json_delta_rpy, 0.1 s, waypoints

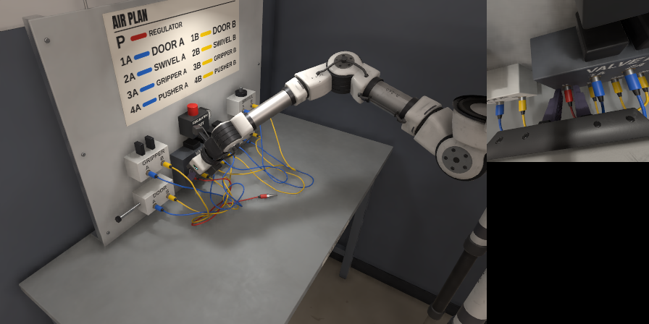R 904 185 925, 59 1 -81, 1 -100 -1, 22. Base. Camera 288 804 1576, 47 -67 -57, -82 -57 0

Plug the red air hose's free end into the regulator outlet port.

{"arm": {"position": {"x": -10.5, "y": -1.0, "z": 8.4}, "rotation": {"roll": -0.2, "pitch": -0.2, "yaw": -0.1}}, "base": {"forward": -0.1, "left": 0.2, "turn_left": 0.0}}
